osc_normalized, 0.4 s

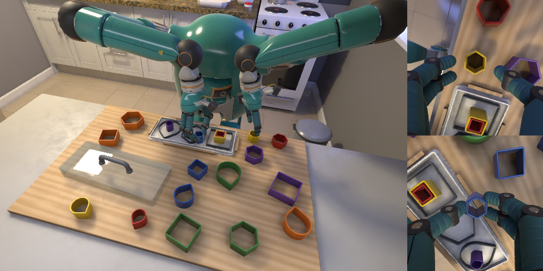R 413 24 958, 10 17 -98, 86 -50 1, 20, tips 0 -18 144, 12 19 146, -12 18 146. L 305 187 943, -7 25 -96, 97 26 -1, 49, tips 0 34 145, 12 -32 147, -12 -32 146. Base. Camera 906 135 1424, -72 -14 -68, -23 97 4

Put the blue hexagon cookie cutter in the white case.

[-0.370, -0.180, -0.046, 0.003, -0.005, 0.000, 0.93, 0.000, -0.013, 0.007, 0.000, 0.006, 0.001, 0.000, 0.006, 0.003, -0.008, 0.022, -0.009, 0.010, 0.004, 0.011, 0.22, 0.000, 0.000, 0.000, 0.000, 0.000, 0.000, 0.000, 0.000, 0.000, 0.000, 0.000, 0.000]
